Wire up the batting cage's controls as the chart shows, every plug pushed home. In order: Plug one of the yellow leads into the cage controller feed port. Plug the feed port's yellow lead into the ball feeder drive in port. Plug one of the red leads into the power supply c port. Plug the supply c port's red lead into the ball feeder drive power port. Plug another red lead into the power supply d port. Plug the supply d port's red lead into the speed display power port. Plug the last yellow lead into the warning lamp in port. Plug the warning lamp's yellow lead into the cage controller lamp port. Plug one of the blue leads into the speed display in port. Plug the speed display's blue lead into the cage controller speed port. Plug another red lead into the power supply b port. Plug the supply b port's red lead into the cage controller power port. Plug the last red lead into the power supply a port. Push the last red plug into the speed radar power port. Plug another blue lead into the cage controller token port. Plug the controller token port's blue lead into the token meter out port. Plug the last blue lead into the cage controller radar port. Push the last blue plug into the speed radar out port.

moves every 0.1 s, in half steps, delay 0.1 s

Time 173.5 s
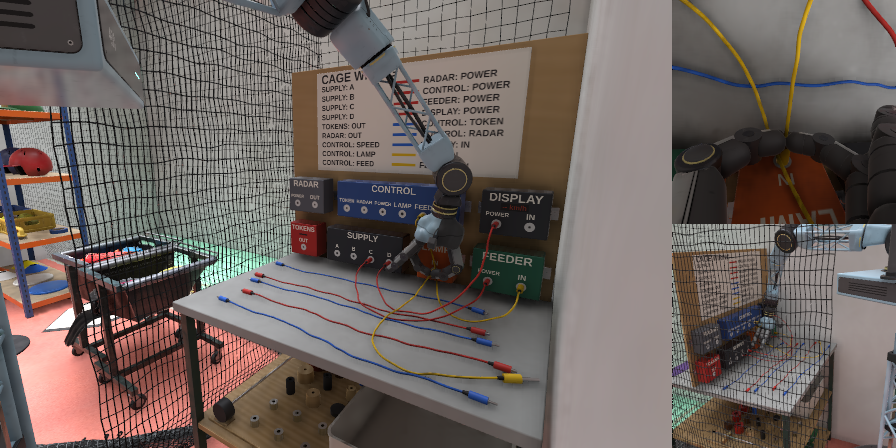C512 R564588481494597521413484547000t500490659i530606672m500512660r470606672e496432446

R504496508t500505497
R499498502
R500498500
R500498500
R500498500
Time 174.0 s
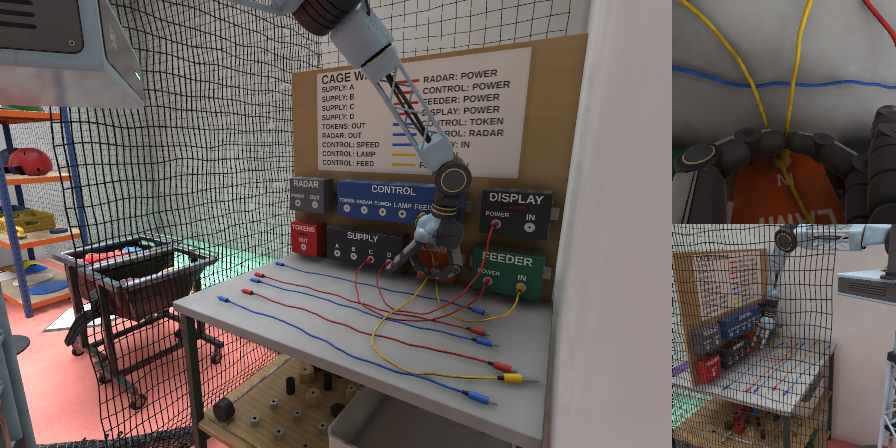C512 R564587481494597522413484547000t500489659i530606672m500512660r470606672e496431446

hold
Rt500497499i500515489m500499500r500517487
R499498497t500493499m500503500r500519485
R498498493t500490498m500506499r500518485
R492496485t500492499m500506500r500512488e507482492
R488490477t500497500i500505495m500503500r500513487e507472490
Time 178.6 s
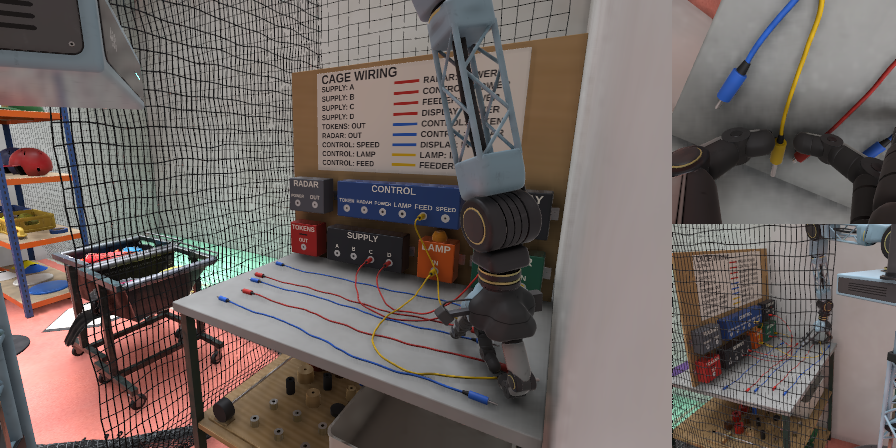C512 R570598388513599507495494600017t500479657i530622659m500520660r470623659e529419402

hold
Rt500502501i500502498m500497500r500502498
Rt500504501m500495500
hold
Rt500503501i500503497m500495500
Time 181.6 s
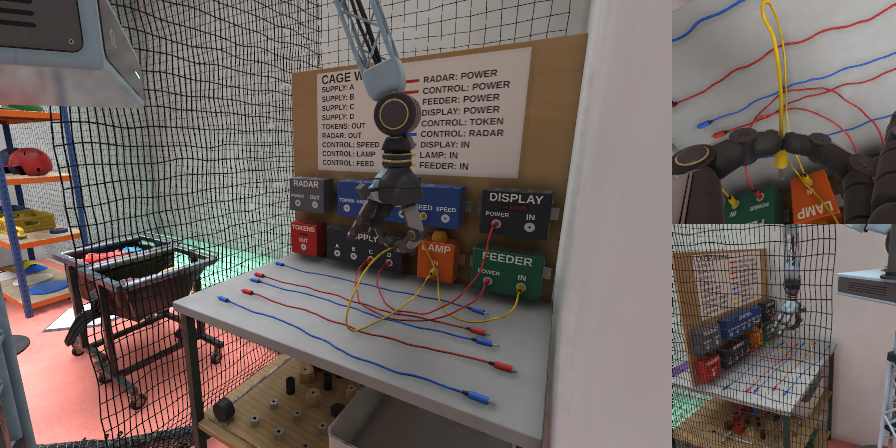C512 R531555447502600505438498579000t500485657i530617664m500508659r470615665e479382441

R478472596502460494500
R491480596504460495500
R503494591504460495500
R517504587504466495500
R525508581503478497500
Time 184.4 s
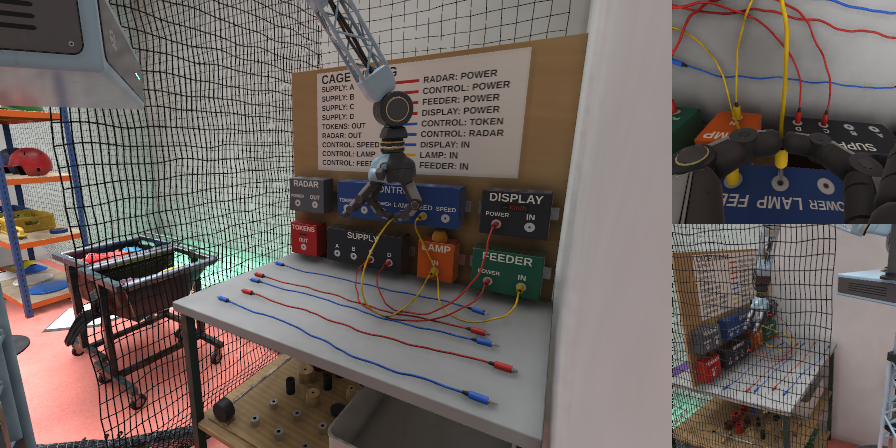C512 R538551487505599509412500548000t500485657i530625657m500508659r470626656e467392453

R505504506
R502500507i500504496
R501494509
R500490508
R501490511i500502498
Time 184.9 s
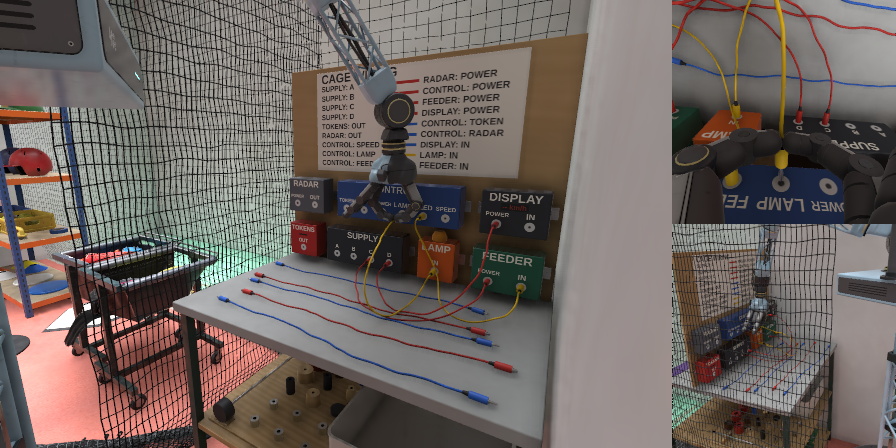C512 R539552488505599509413500549000t500485657i530626655m500508659r470626656e467393454

R503492511
R504492514501498498500
R509492519
R511494524
R514496529t500502499
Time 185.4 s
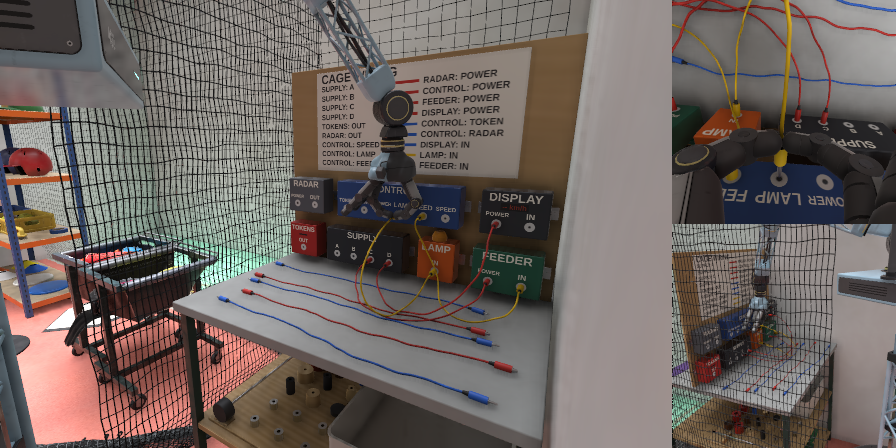C512 R539550488505599509412500548000t500485657i530627655m500508659r470626656e466393454

R516498535
hold
R513496538
hold
Rt500501499
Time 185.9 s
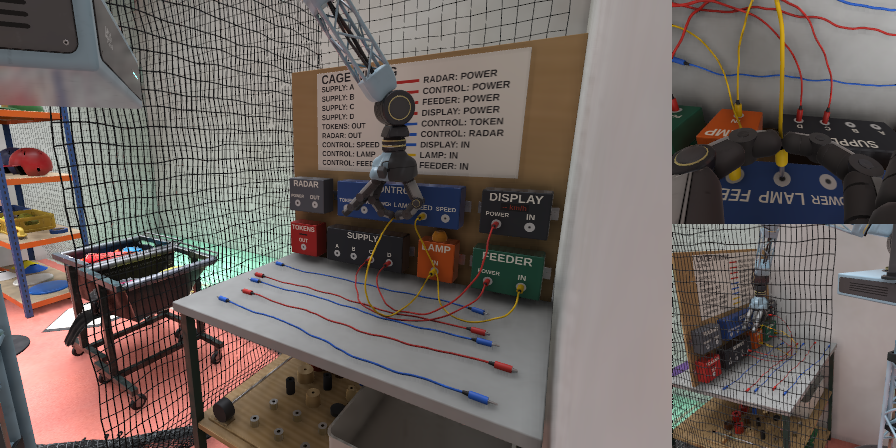C512 R539550488505600508413500549000t500485657i530627655m500508659r470626656e466394454

R511496537
R509498532
R507498525
R500504500
R496498486
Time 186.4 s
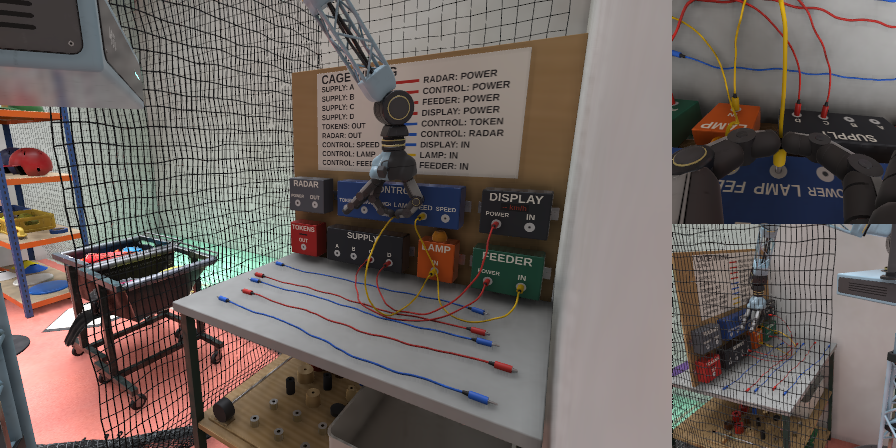C512 R540550491506599509412500548000t500484657i530627655m500508659r470626656e466393455

R492498479
R493500481
R495500484
R493500483
R493500483
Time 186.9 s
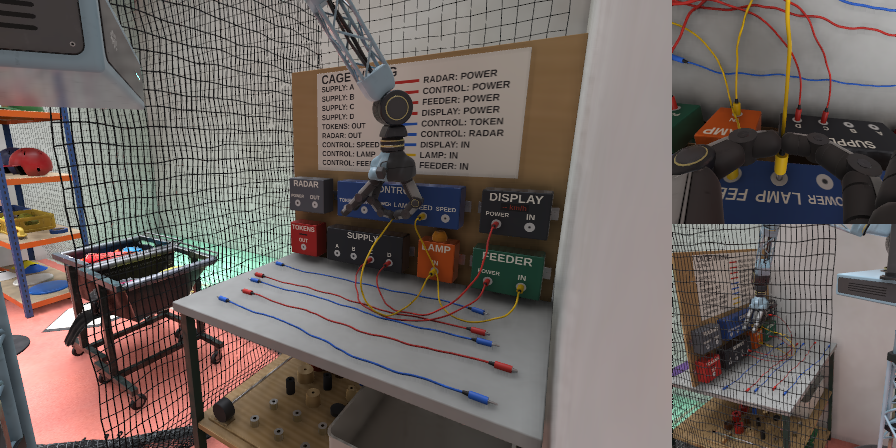C512 R538550487506599510412500548000t500485656i530627655m500506658r470626656e466391453

R493502483
hold
hold
R498498499
hold
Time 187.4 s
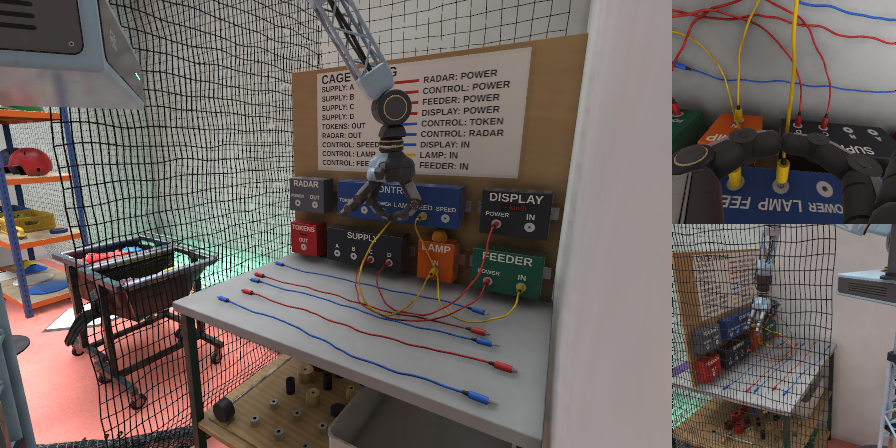C512 R537550484506599509412500548000t500485656i530627655m500506658r470626656e467390452

R500498500
R510494503e510498495
R517488507e510498495
R517492507501500503500e507502498
R508500509e503510503
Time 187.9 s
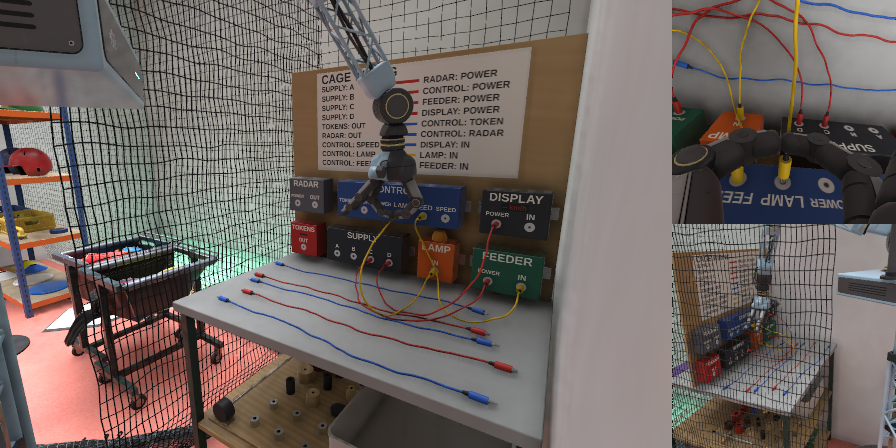C512 R539549485506599509412500548000t500485656i530627655m500506658r470626656e468389452

R504506508500500500500e501510504
R504506508
R500504506
R498502508
R495500509
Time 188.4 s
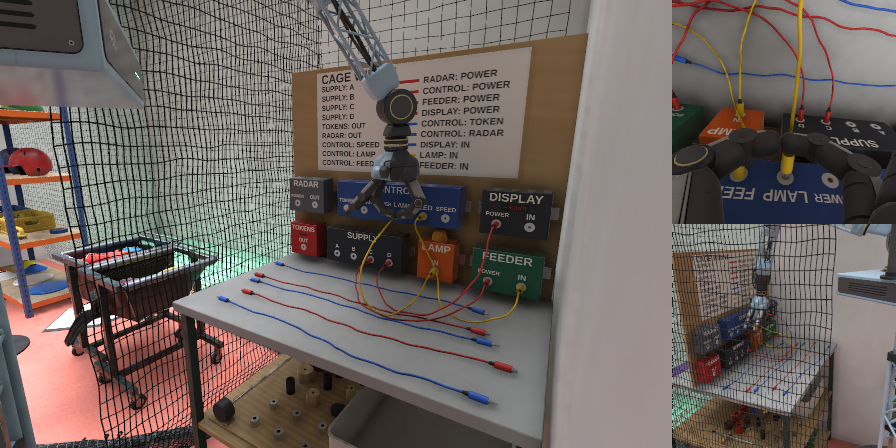C512 R540550487505599510412500548000t500485656i530627655m500506658r470626656e468392453

R493500508
R495500509
R499500510
R503500509
R507500511
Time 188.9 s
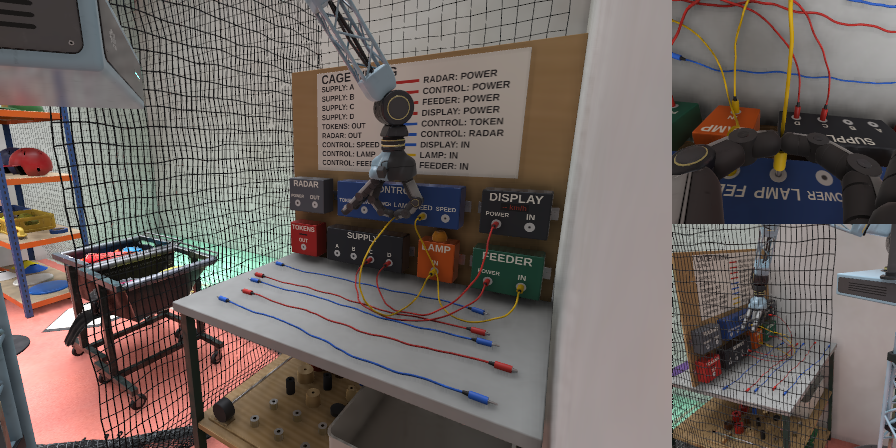C512 R539550489505599510412500548000t500485656i530627655m500506658r470626656e467392454

R510498516
R510500516
R508500513
R506500508
Rm500499500
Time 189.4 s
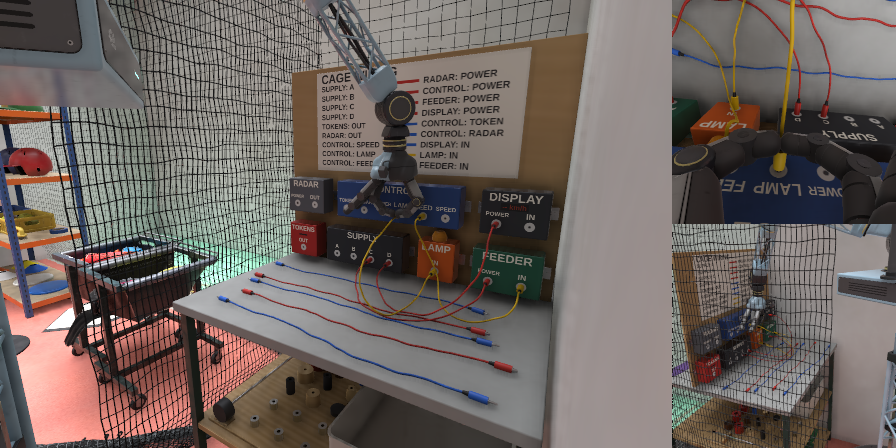C512 R540550491505599509412500548000t500485656i530627655m500506658r470626656e466394455

hold
R504500508
R507500511
R510500516
R511500518m500499500
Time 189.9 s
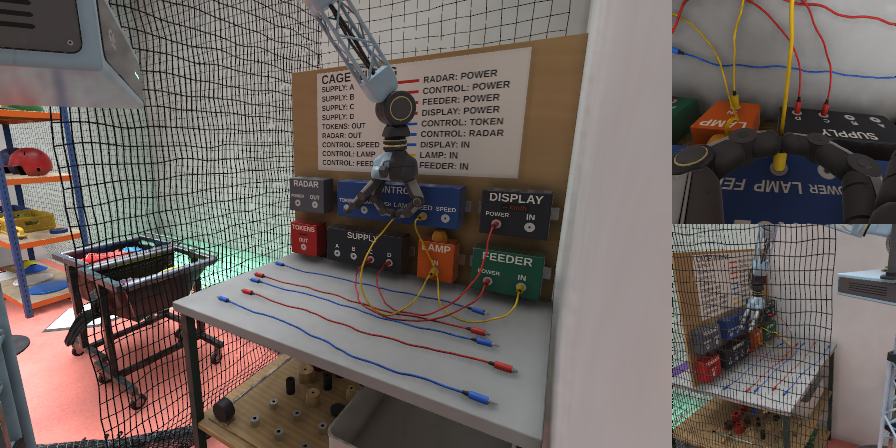C512 R540550492505599510412500548000t500485656i530627655m500506658r470626656e466394455

R511500518
R512498521
R515498526
R517498526m500499500
R516498524
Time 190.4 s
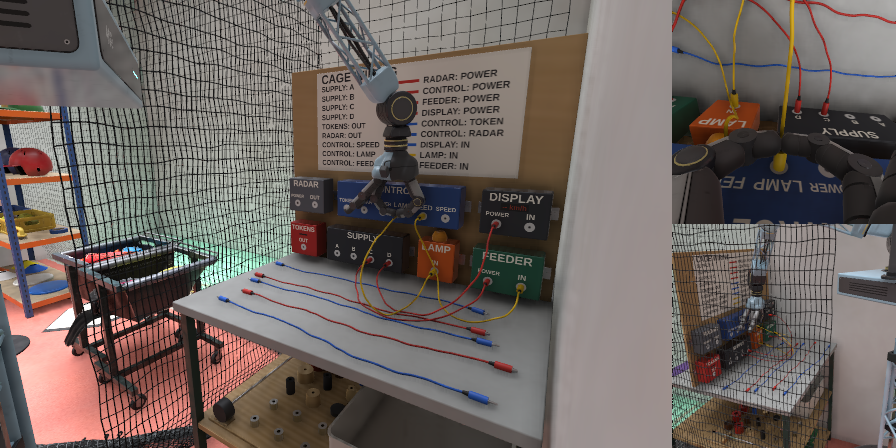C512 R541550493504599509412500548000t500485656i530627655m500506657r470626656e466396455

R511498518
R507498513
R505498510
hold
hold
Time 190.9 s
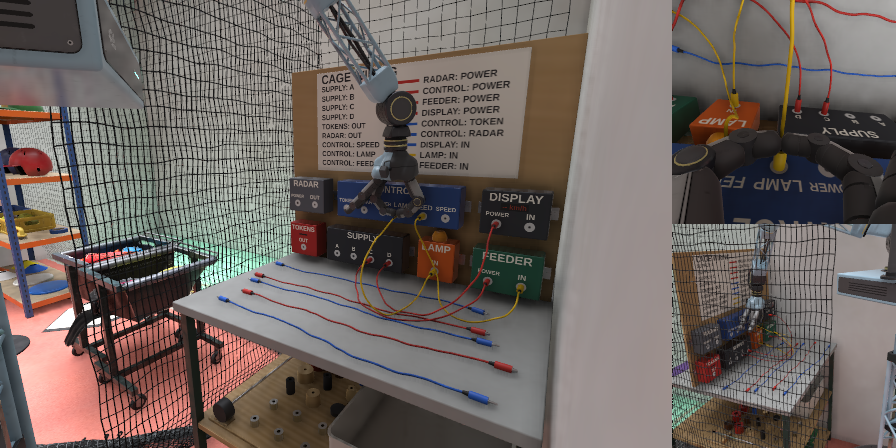C512 R541550493505599510412500548000t500485656i530627655m500506657r470626656e466395455

R503498505t500499502i500498502m500508503r500499501
R498498499t500496502m500513504
R492496491m500514504
R486490479i500499501m500508502
R479476466m500501500
R471464457m500498499e493444475
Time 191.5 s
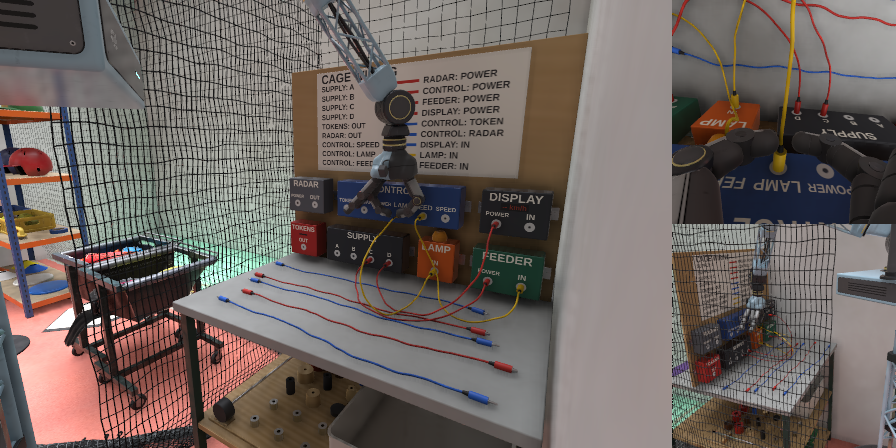C512 R539548490505599510412500548014t500482658i530625657m500519661r470625656e465390453

R462454448502492501500m500497499
R451452443502482501500
R430464457502474501500
R410482480504466501500
R395504507504462501500
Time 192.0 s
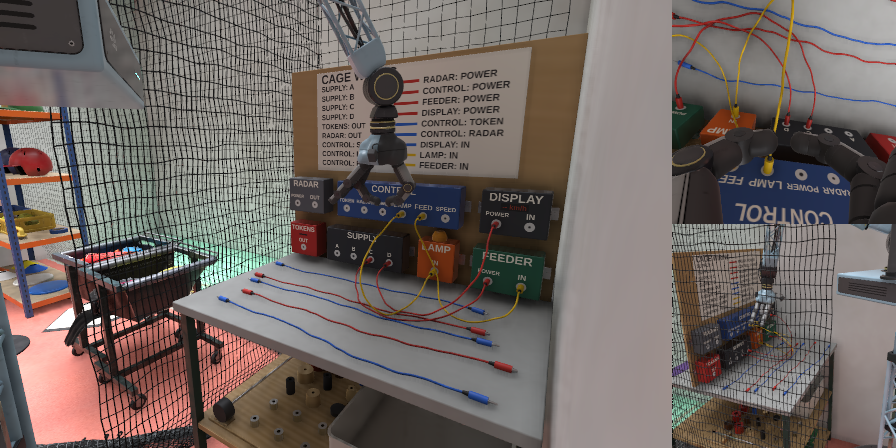C512 R528539479504599512408499538012t500481658i530625657m500517660r470625657e464375445

R392518523504460501500e501478484
R390524530503460503500
R393524533503460503500
R392528535503460503500
R395532540503460503500
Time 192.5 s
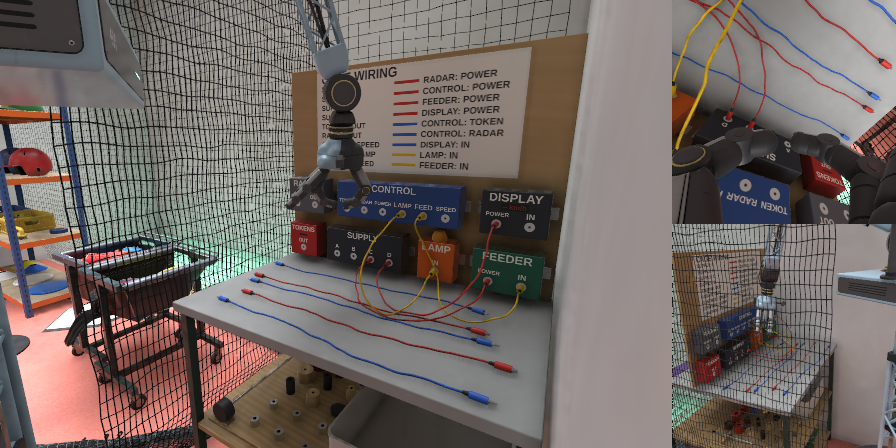C512 R501542484499599516400498504012t500481658i530625657m500517660r470625657e464369441

R400538546503460503500
R407544550501458503500
R413550557499458502500e480548542
R418554562499460502500e473556546
R423556564499460502500e463562551
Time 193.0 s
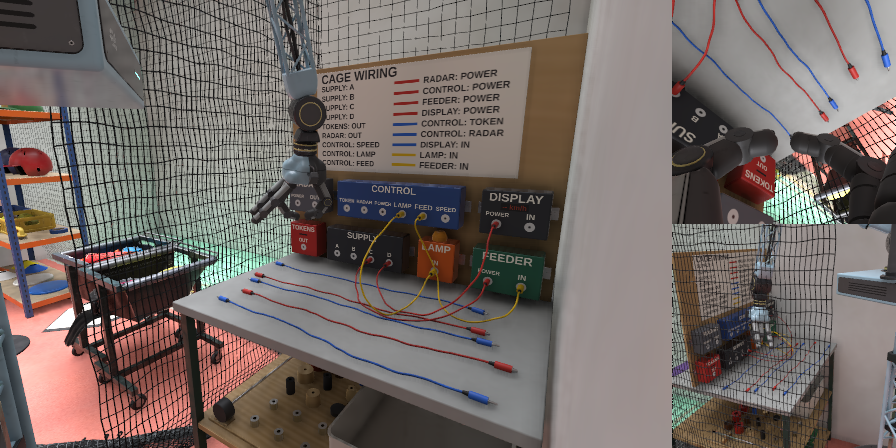C512 R475553496491598515406496467012t500481658i530625657m500517660r470625656e459377449

R425558565499460502500
R426558567497460501500
R429560566497460501500
R439562569498462499500
R455562570498464499500e436588545
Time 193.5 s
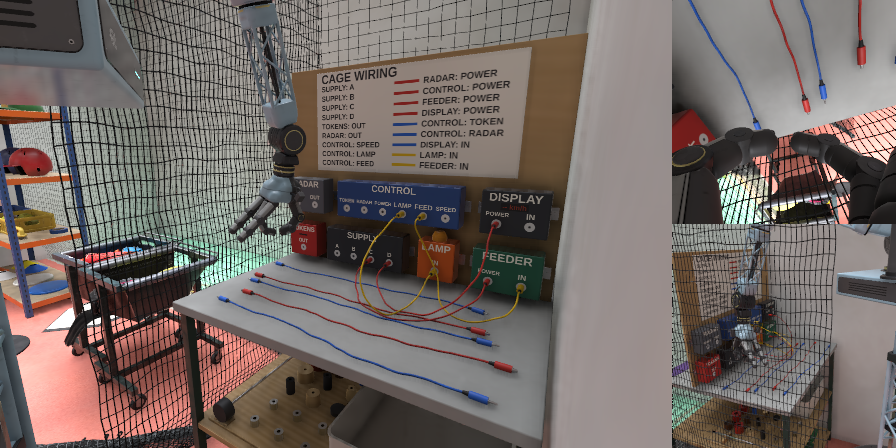C512 R455568512485599508424494436012t500481658i530625657m500517660r470625656e445394462

R486560571499470497500e453592537
R512554569501478498500e463592530
R528544557e483580522
R526534544
R517518524
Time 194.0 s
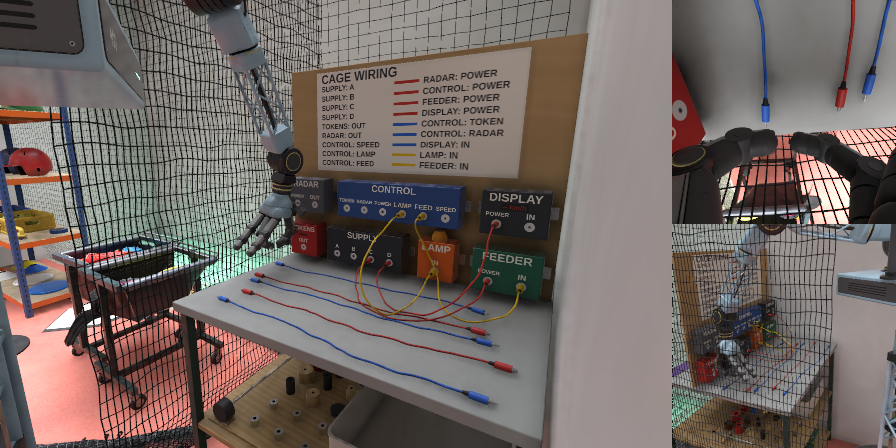C512 R452583529484599502441493420012t500481658i530625657m500517660r470625656e433417471

hold
hold
R501498498
R503504499500500500500t500498500m500502500
R511522493
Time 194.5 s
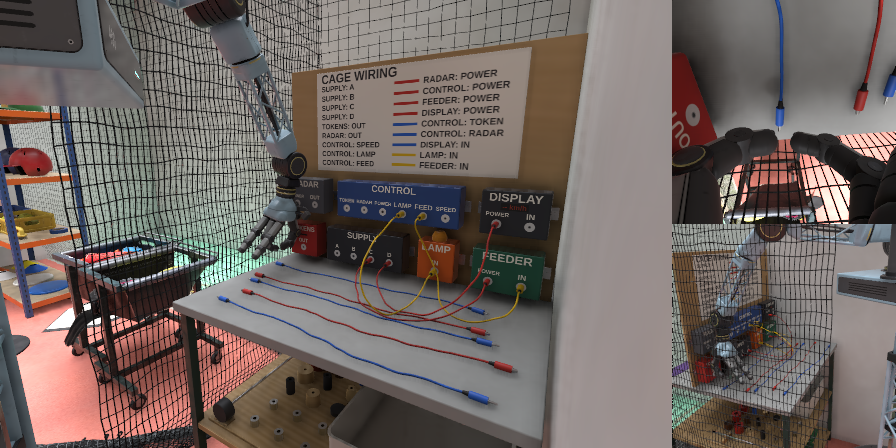C512 R454585532485599503440494420012t500481658i530625657m500517660r470625657e434421472

R517542486500502500500
R517550486
R511546491
R504540493
R501534496
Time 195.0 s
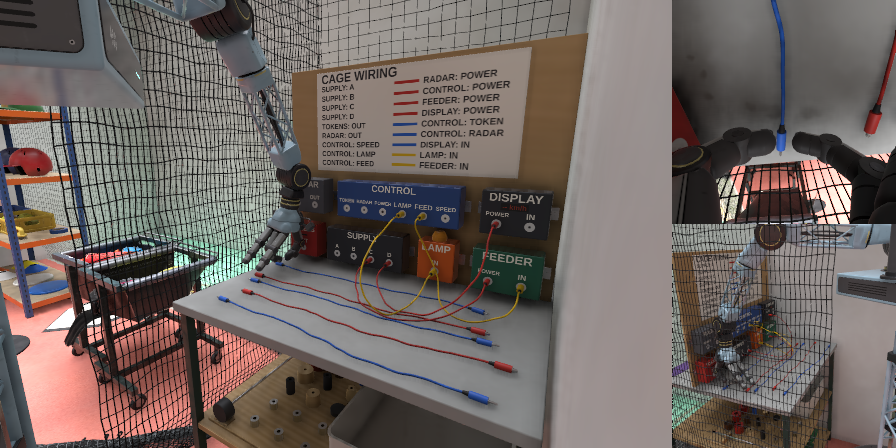C512 R457595530485599503440493421016t500480658i530625657m500518660r470625657e437429472

R501520498
hold
hold
Re509502499
Rt500498502e525498495
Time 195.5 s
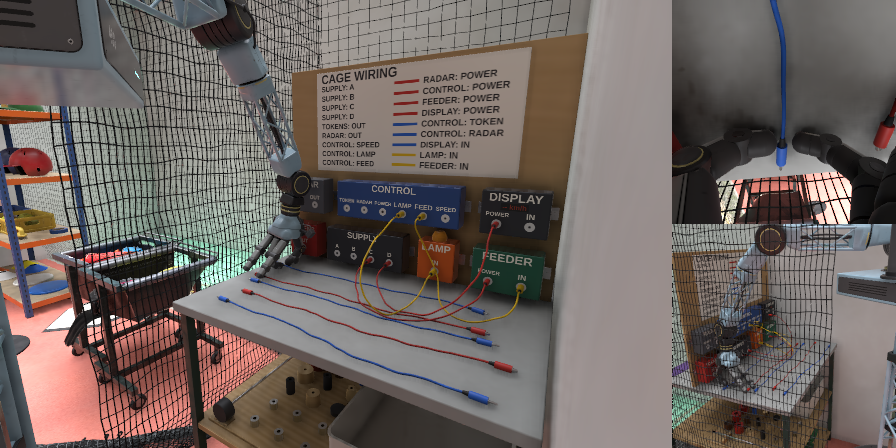C512 R458599530485599504440494421015t500481657i530625657m500518660r470625657e438433473

R501504498e534496492
Re538500493
Re538500491
Rt500497503e539498489
Re534502492
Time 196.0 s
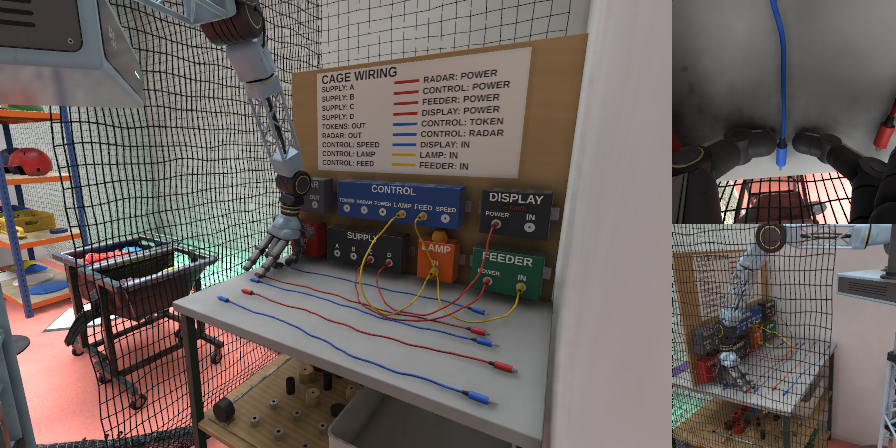C512 R458599530485599504440494421014t500481657i530625657m500518660r470625657e445431471

Re534504492
Rt500502502m500497500e530502491
Rt500503501m500495500
Rt500503501m500495500
Rt500503501m500495500
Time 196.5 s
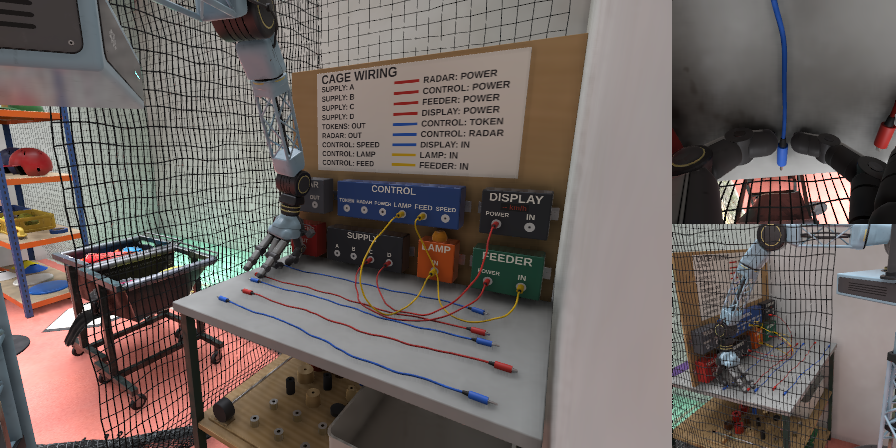C512 R458599530485599504440494421011t500482657i530625657m500516660r470625657e452431469

Rt500503501m500495500
Rt500503501m500495500
Rt500503501m500495500
Rt500499501m500499500
Rt500502499i500498501m500495497r500497502
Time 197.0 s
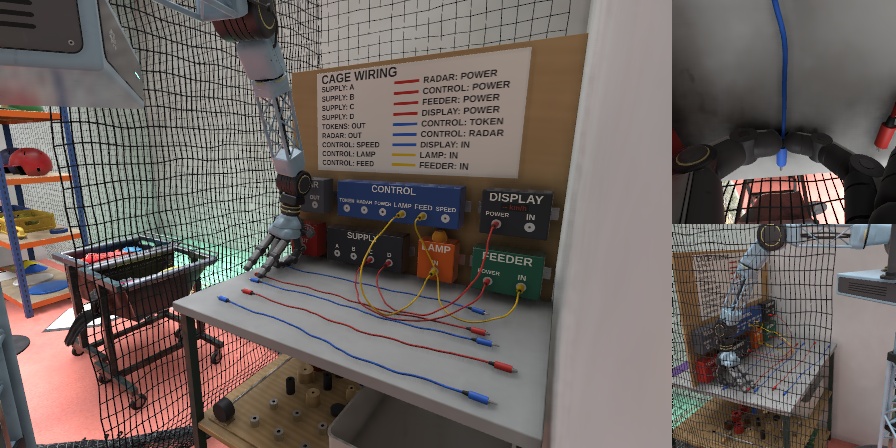C512 R458599530485599504440494421001t500486657i530625657m500510660r470625657e452431469

Ri500497503m500494497r500496504
R502494492i500496503r500494505
R509474480i500494505r500494505
R513452471t500503499r500496503e519442487
R515440465i500494505m500495497r500495504e520430483
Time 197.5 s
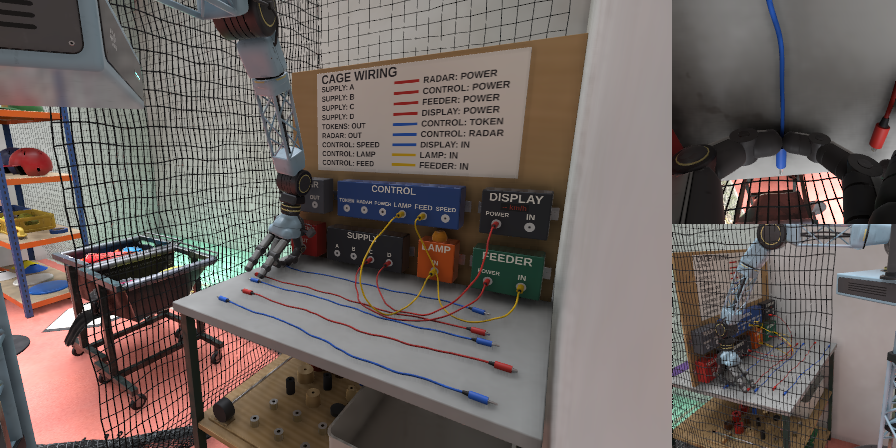C512 R458597529485599504440494421000t500486657i530620661m500508660r470619662e453428469

R511436464498502499500t500504498i500493505m500494497r500493505e514428483
R503434463498504499500i500493505m500493496r500492506
R490426459496506501500t500505498i500495504r500494504
R473414454495508503500i500494504m500492495r500494504
R461406450495510503500t500506497i500496502m500491495
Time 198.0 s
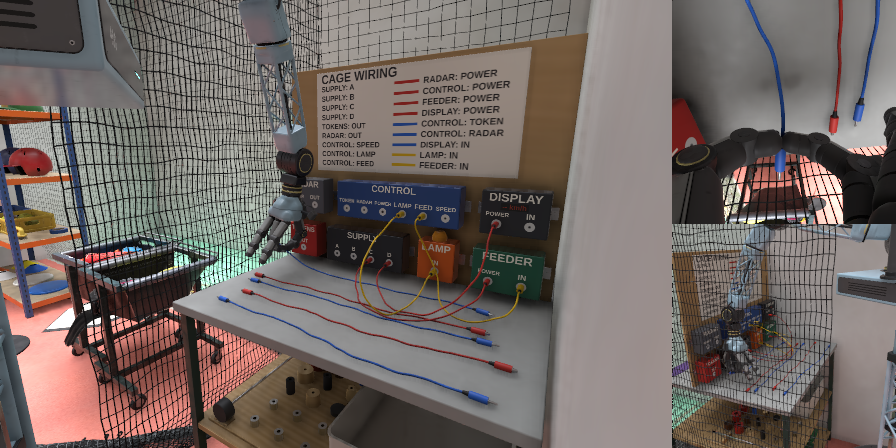C512 R460580519485599503437493422000t500486657i530611668m500507660r470610669e455409464

R455404448496510501500i500500499m500490494r500496502e467398471
R455406448494510500500t500507497i500499501m500489494e467402466
R454406448493510502500t500507496i500496502m500488493e463404463
R454404448495510503500t500508496i500496502r500498501
R454404448496510501500i500499500m500487492
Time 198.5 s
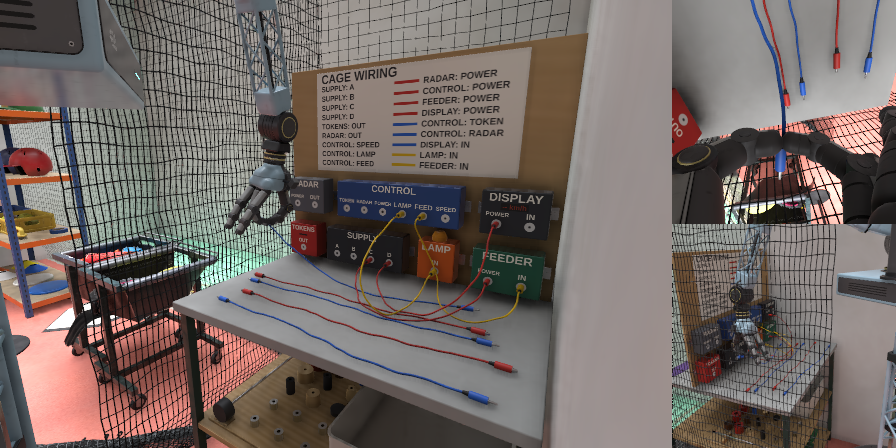C512 R450556506485599502431490429000t500487658i530606671m500507660r470604672e448383456

R455404448496510501500t500509495i500499501m500486491
R455404450496510501500
R455404450496510501500t500510494i500496502m500484490r500498501e454412439
R454404448496512499500i500498501r500497501e454416433
R455404448498512499500i500498501m500483489r500496502e449418427
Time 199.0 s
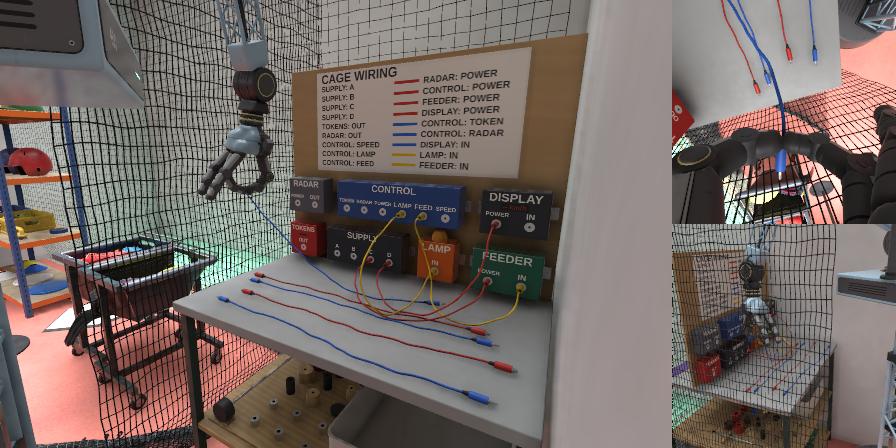C512 R438531493485599501424489436000t500487658i530603673m500508660r470602673e436359442

R455406448498512499500t500511493i500497501m500482488e445420422
R455406448498512499500m500481488r500497502e442424417
R455404448499512497500t500512493i500496502r500497502e442428411
R455404448499512497500e445430403
R454404448499512496500e451436396
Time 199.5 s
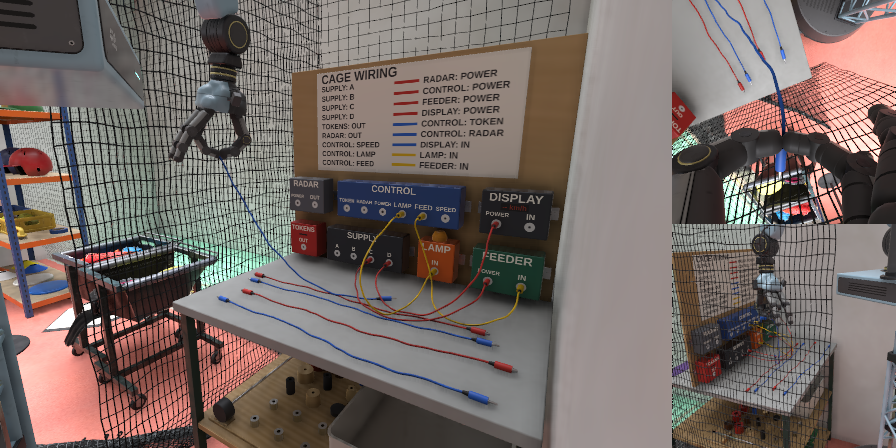C512 R427507479486599503417490445000t500487658i530598675m500507660r470598675e423338420

R455406448499512496500i500498501m500481487r500498500e455442389
R458404447499512496500e464446382
R475414446499512496500
R496444461499508496500
R505478483
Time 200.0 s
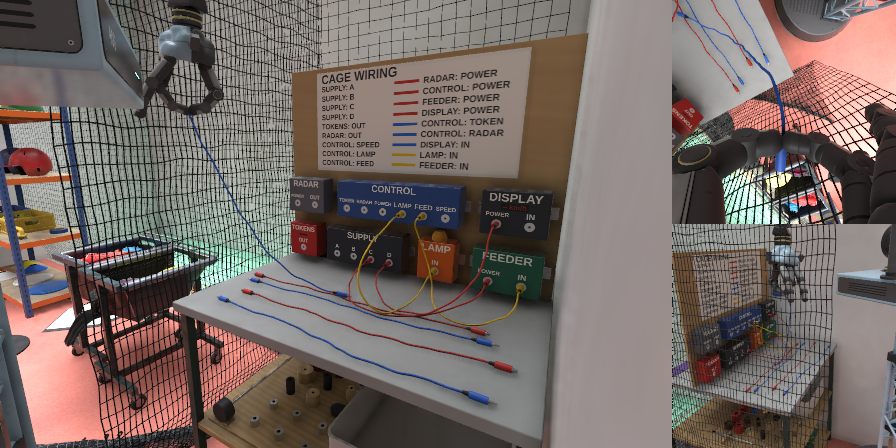C512 R417483465490599505411494454000t500487658i530596676m500507661r470595676e413323391

hold
hold
hold
hold
hold
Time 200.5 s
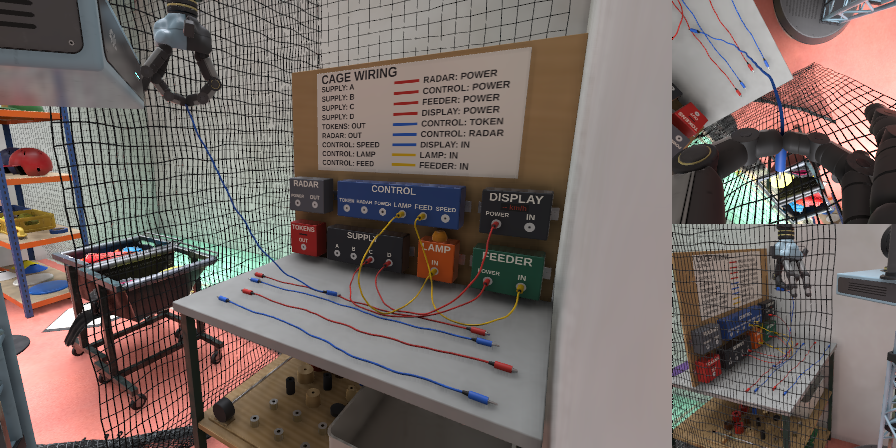C512 R417480463491600505411494455000t500487658i530595676m500507661r470595676e413321387

hold
R500502500
hold
R502500501
hold
